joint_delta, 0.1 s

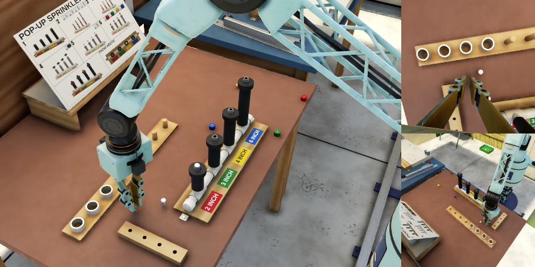R joints -15 51 100 0 29 32, 808 201 50, 0 0 -100, -29 -96 0, 13. Torso joints 165. Camera 251 834 1109, 34 -64 -69, -88 -47 0

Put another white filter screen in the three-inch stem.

R500496501500503500498
